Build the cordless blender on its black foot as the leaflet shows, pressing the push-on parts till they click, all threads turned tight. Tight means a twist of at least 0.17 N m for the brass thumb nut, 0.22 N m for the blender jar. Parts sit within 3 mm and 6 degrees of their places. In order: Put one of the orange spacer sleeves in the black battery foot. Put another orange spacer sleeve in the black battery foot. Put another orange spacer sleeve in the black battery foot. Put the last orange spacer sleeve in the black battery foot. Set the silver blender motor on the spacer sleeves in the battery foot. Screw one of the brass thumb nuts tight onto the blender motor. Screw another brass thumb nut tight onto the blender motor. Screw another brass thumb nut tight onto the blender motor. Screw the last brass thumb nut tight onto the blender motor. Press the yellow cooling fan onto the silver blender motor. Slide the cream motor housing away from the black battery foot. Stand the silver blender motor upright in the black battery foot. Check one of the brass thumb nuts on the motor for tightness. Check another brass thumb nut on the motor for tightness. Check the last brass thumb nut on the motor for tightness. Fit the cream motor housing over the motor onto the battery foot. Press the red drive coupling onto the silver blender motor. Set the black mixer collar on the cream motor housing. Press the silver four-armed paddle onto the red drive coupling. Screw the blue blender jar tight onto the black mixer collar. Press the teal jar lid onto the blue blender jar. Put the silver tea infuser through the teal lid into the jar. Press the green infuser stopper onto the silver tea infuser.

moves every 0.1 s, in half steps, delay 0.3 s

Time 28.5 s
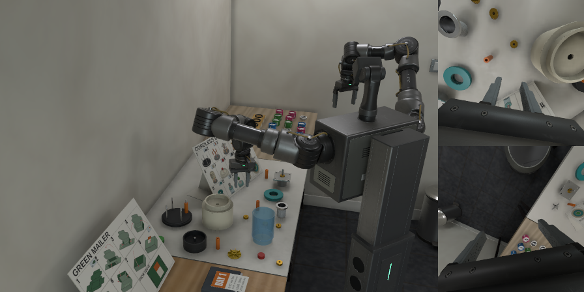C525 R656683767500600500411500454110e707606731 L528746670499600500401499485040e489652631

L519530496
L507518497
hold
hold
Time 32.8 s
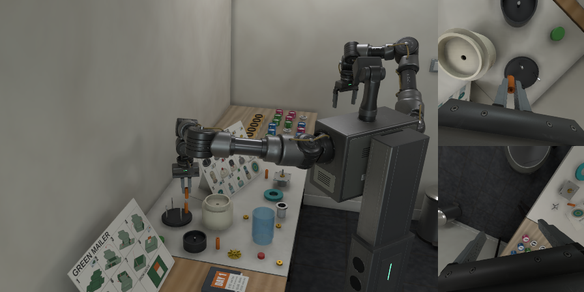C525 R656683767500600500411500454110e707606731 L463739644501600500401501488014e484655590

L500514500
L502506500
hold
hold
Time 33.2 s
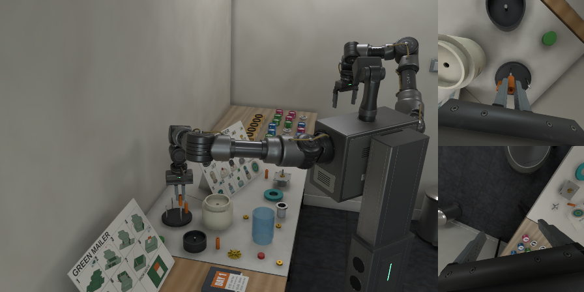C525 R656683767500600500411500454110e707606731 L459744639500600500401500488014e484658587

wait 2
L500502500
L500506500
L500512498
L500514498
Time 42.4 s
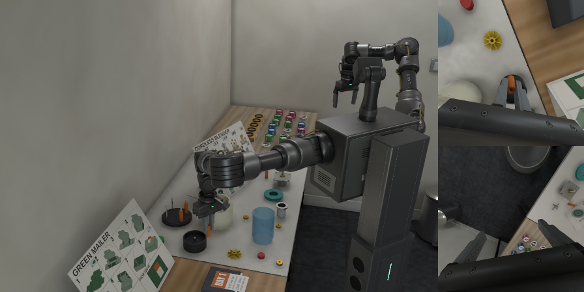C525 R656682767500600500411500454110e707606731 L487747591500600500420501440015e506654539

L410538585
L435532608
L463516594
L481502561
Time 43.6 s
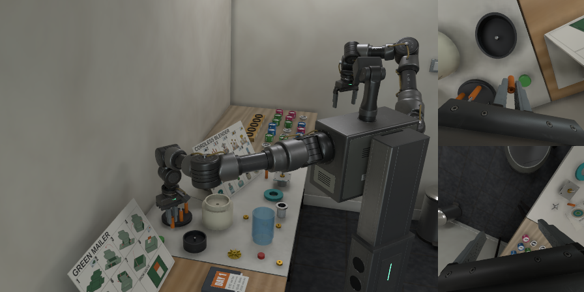C525 R656683767500600500411500454110e707606731 L452752612500600500420500440015e488671567

L481468539e488476540
Re498500500 L481468539e488472542
L481470537e490474543
L481472539e491474545
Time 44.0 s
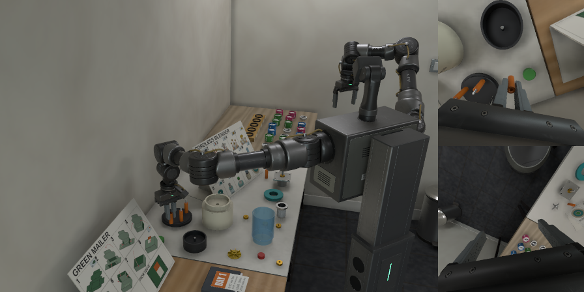C525 R656683767500600500411500454110e708607731 L451750617500600500420501440015e487669572

L478460558e489464571
L470448583e489452596
L477464595e491458605
L491498588e496478587
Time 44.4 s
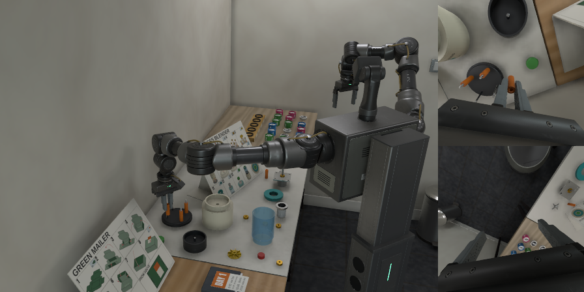C525 R656683767500600500411500454110e708606731 L447744624500600500420500440015e485664580

L503530556e498500553
L502536525
L500530502
L500518498
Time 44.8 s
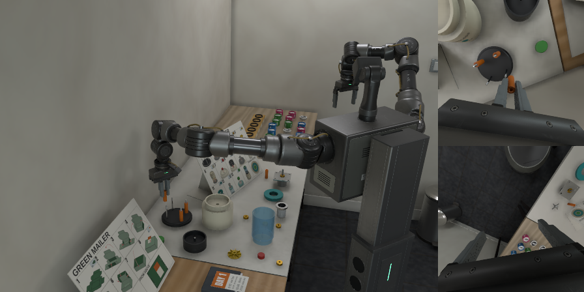C525 R656683767500600500411500454110e708606731 L443738640500600500420500440015e483657598

hold
L502502500
hold
hold
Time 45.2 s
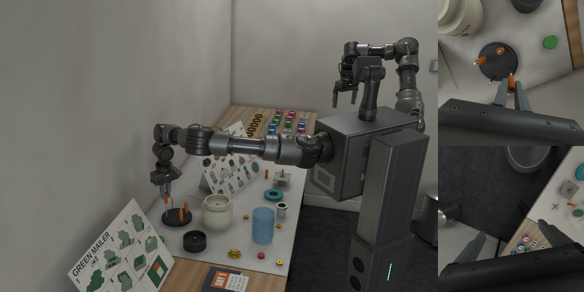C525 R656683767500600500411500454110e708606731 L443744643500600500420500440015e483659601

hold
hold
hold
L500504500
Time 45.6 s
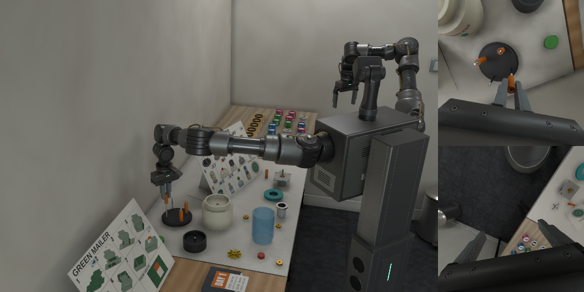C525 R656683767500600500411500454110e708606731 L443744644500600500420500440015e483659601

L500508498
L500512498
L500512498
L500512500
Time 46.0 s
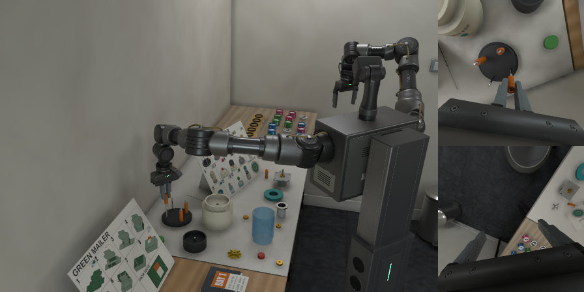C525 R656683767500600500411500454110e708606731 L443745644500600500420500440015e483659601

L500512500
L500512500
L500514500
L500514500
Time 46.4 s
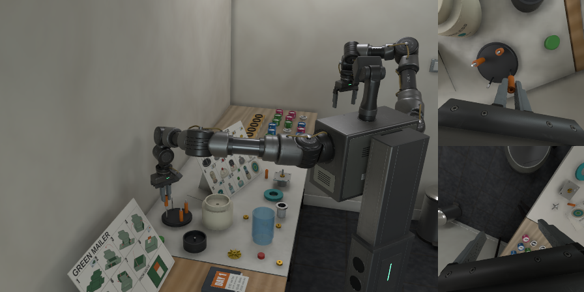C525 R656683767500600500411500454110e708606731 L443747643500600500420500440015e483660601

L500512500
L500512500
L500512500
L500510500
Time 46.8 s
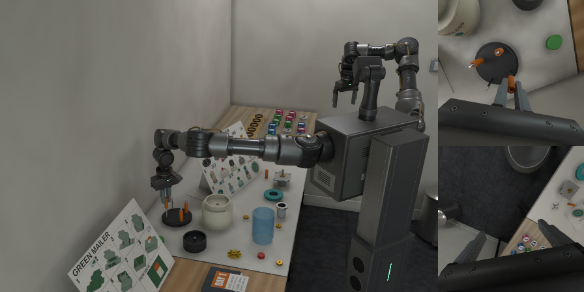C525 R656683767500600500411500454110e708606731 L443750643500600500420500440015e483662601

L500506500
hold
hold
hold
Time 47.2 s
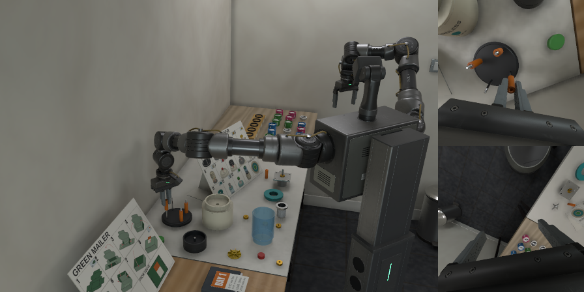C525 R656683767500600500411500454110e708606731 L443752643500600500420500440015e483663602

L502514500
L500530500
L500544500
L500544500
L500538500
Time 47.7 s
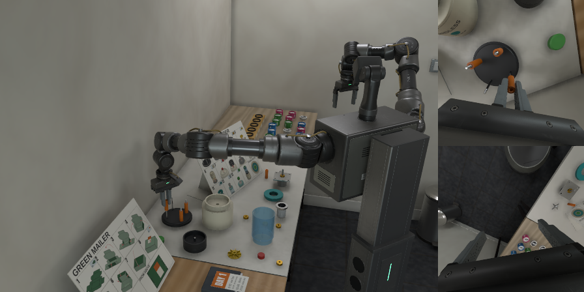C525 R656683767500600500411500454110e708606731 L443753643500600500420500440015e483663602

L500528500
L502516500
hold
hold
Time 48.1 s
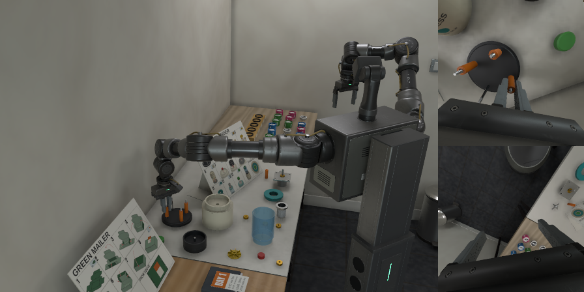C525 R656683767500600500411500454110e708606731 L443761643500600500420500440015e482667603

hold
L500500498500500500521
hold
hold
hold
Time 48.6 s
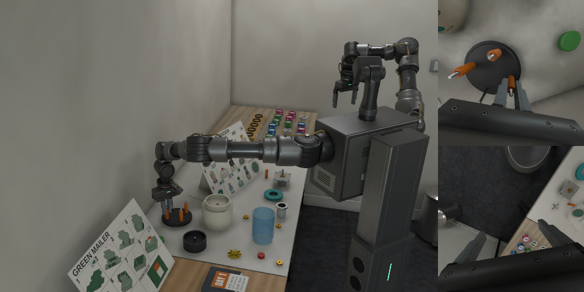C525 R656683767500600500411500454110e708606731 L443763643500600500420500440015e482668604

hold
hold
L500470500
L501442502
L517420514e503456488
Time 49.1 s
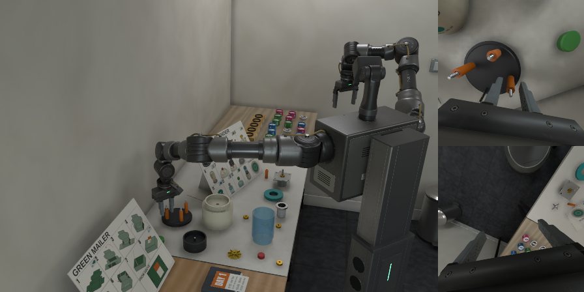C525 R656683767500600500411500454110e708606731 L443763643500600500420500440036e482668604

L541420526500502500500
L571436546
L595456560498504500504
L609476569498504500500
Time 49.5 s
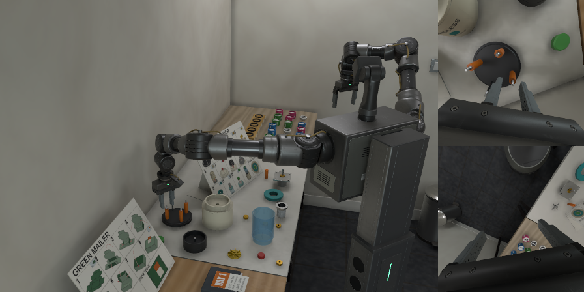C525 R656683767500600500411500454110e708606731 L445753645500600500420500440036e482664602

L610482573e504474536
L612486574500502500500e505470547
L613484576500504498500e507468555
L614484572500504498500
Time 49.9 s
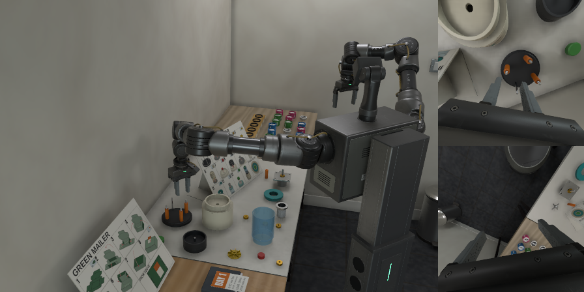C525 R656683767500600500411500454110e708607731 L462745656499600500419499442040e483659601

L614484574500504498500
L612488574e518478580
L611490578500504498500e527468593
L610494582e534472601
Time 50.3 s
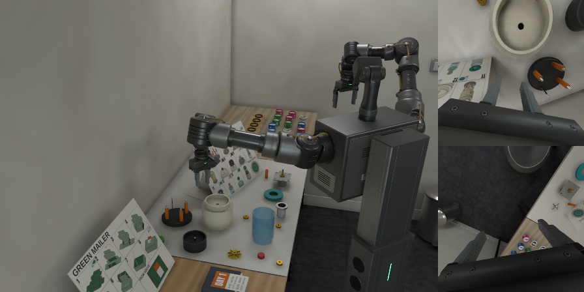C525 R656683767500600500411500454110e708607731 L486741672499600500418499443040e485653615

L607496585500504500500e539482604
L602504588
L598510591500504498500
L593516594500504498500
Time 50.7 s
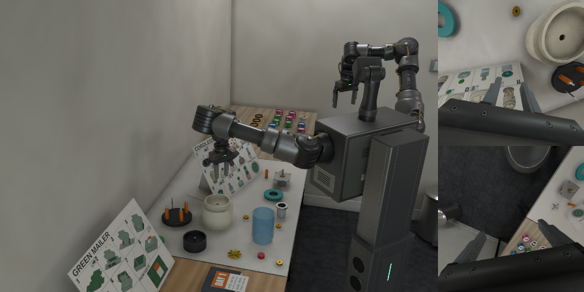C525 R656683767500600500411500454110e708607731 L504740685499600500417499445040e489649628

L590518596
L590520597500502500500e577512607
L590520597500504500500
L587520599
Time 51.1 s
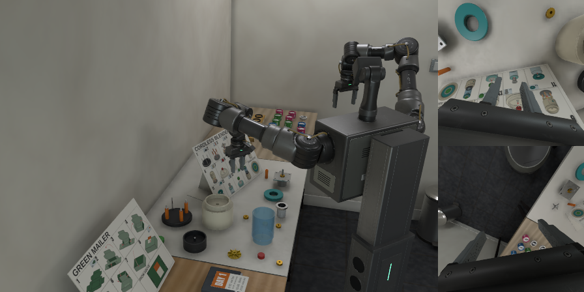C525 R656683767500600500411500454110e708607731 L523742703500600500415499447040e498649649

L590522597502504500500
L586522597
L586524595502504500500
L578526586
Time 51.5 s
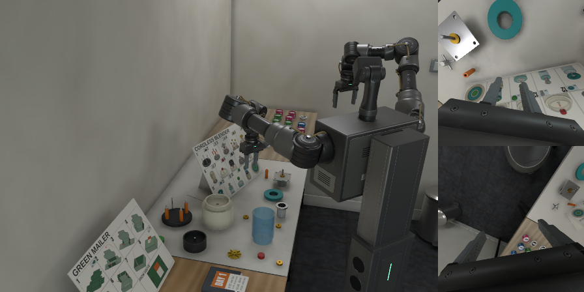C525 R656683767500600500411500454110e708607731 L540746722500600499414499448040e514653669

L567530572
L546536550502502500500
L526536531
L509528514
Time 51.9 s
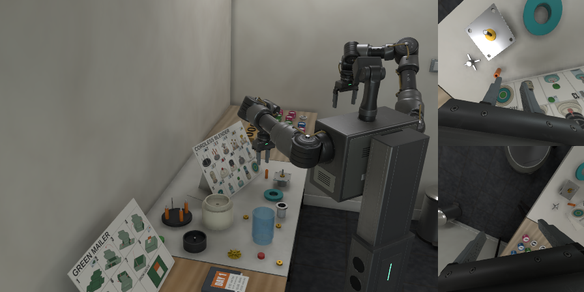C525 R656683767500600500411500454110e708607731 L556751739500600499413499450040e534659684

L503514505
hold
hold
L498500500
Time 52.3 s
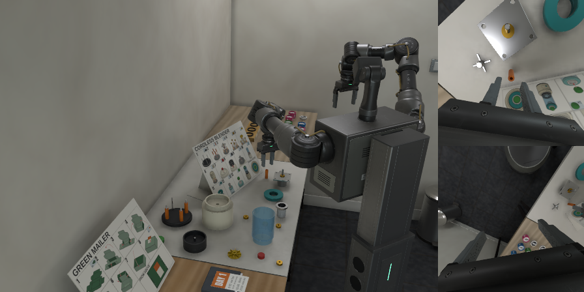C525 R656683767500600500411500454110e708607731 L561757745499600500413499451040e545665690

hold
hold
hold
L500516500
L500532500
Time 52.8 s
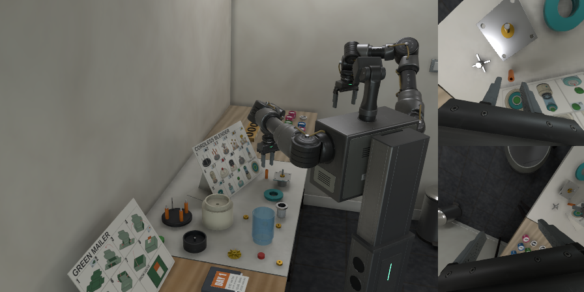C525 R656683767500600500411500454110e708607731 L561757745499600500413499451040e545665690

L500544500
L500544502500500498500
L500540500
L500532500
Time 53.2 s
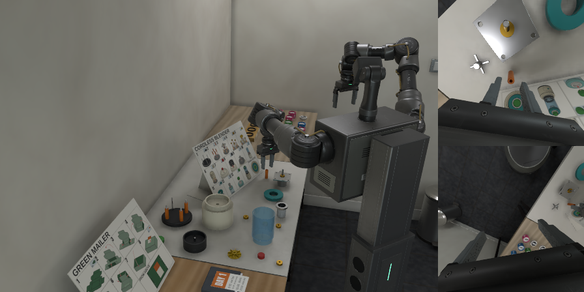C525 R656683767500600500411500454110e708607731 L561761745499600500413499451040e546668690

L500516500500500500500
hold
hold
L500500498500500500460
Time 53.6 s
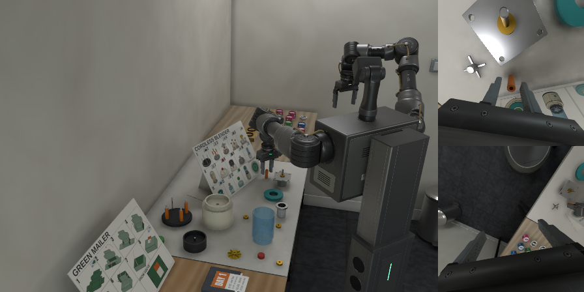C525 R656683767500600500411500454110e708607731 L561768745500600500413500451040e547673690

hold
hold
hold
hold
hold
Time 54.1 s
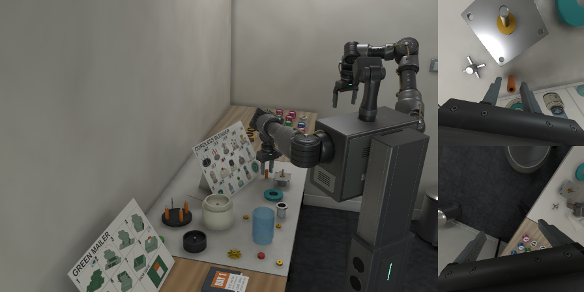C525 R656683767500600500411500454110e708607731 L561768745500600500413500451036e547674690

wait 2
L495474495
L487448485
L469436460
L451444431
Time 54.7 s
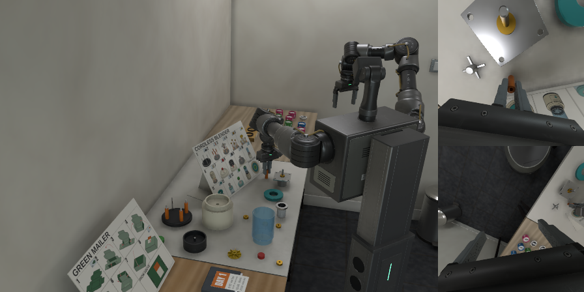C525 R656683767500600500411500454110e708607731 L561768745500600500413500451015e547674690

L433454408
L426460396e380462424
L423464391e387460415
L423466391
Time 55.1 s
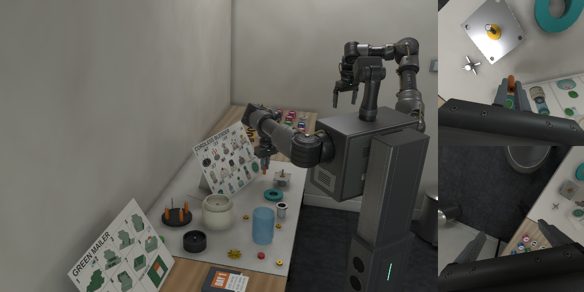C525 R657683767500600500411500454110e708607731 L556758738500600500413500451015e535666685

L423468391
L423466393
L421468393
L418468394e433462394
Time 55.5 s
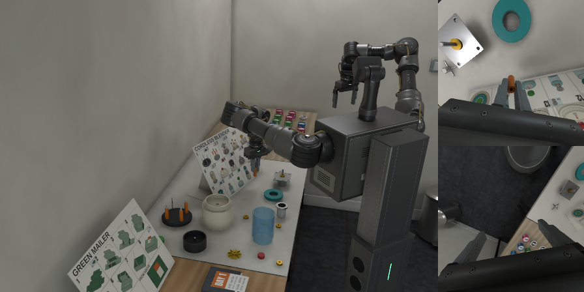C525 R656683767500600500411500454110e708607731 L542751718500600501413500451015e513659669

L413472399e443454392
L407474408e452462392
L396478418
L388482428
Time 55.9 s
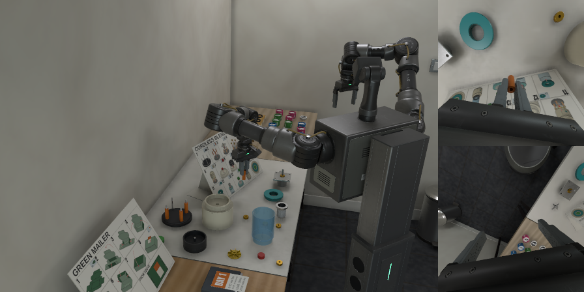C525 R656683767500600500411500454110e708607731 L527745698500600501413500451015e497654649

L380488441
L377492448
L373492453e486502437
L373490455e491500451
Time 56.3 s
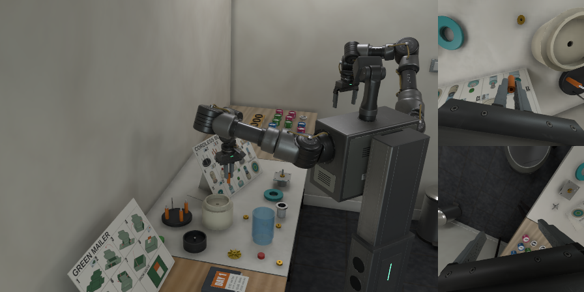C525 R656683767500600500411500454110e708606731 L507740682500600500413500451015e488650628

L373492455e495498462
L373492455e496500472
L374496458e497504485
L378498459e499506498
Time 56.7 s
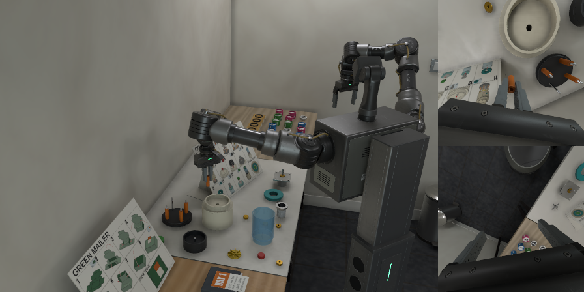C525 R656683767500600500411500454110e708607731 L484739672501600500413501451014e485650615

L391508464e500512510
L410516470e500518518
L443526482
L473530494
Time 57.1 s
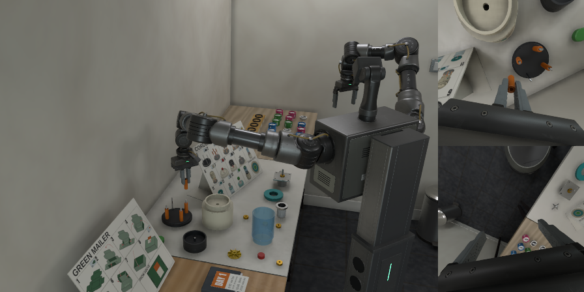C525 R656683767500600500411500454110e708607731 L460738664501600500413501451014e484651611

L492524500
L500514500
hold
L502502500
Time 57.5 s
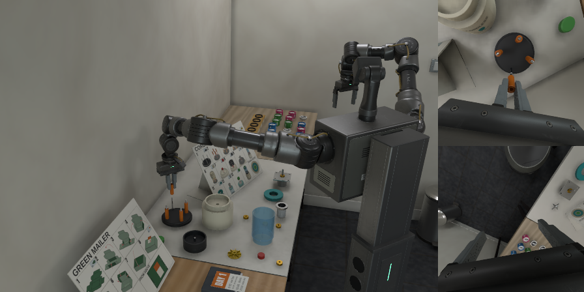C525 R656683767500600500411500454110e708607731 L447742659501600500413500451014e484655614

hold
hold
L500502500
L502506500
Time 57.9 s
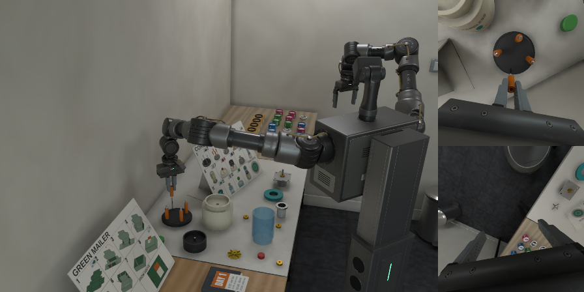C525 R656683767500600500411500454110e708607731 L447744659500600500413500451014e484656614

L501510502
L501512502
L500514500
L500514498
L500512498
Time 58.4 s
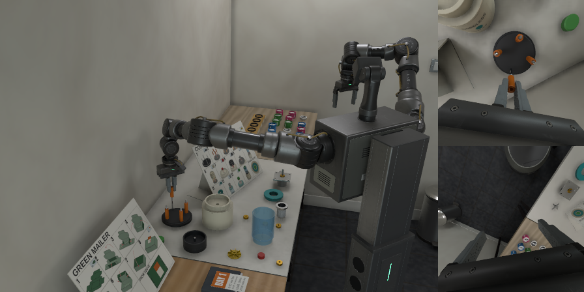C525 R656683767500600500411500454110e708607731 L447745659500600500413500451014e484656615

L500512500
L500512500
L500514500
L500512500
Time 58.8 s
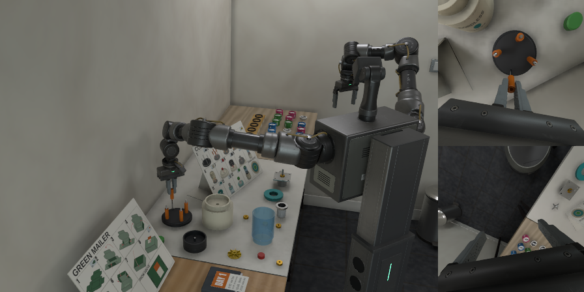C525 R656683767500600500411500454110e708607731 L447748659500600500413500451014e484658615

L500512500
L500512500
hold
L502504500
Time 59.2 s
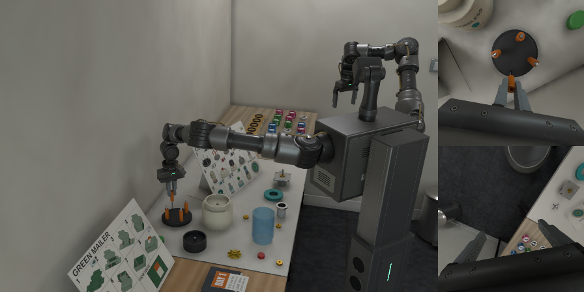C525 R656683767500600500411500454110e708607731 L447750659500600500413500451014e484659615

hold
hold
hold
L500514500
